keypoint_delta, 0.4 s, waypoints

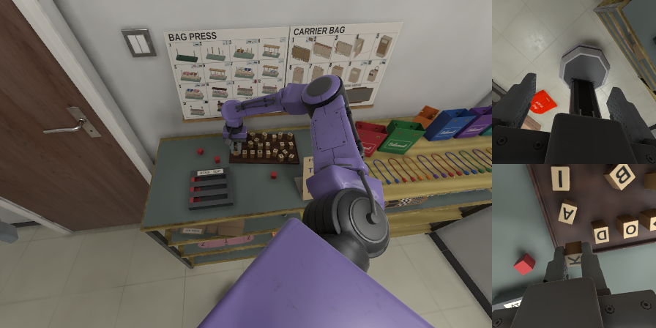R -46 618 582, 0 100 0, 100 0 -5, 21. L -394 280 57, 0 100 0, 69 0 72, 94. Head -46 51. Camera 686, 0 78 63, 100 0 0

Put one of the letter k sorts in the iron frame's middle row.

R481479430524499486474499515 L500500499500500501500500501
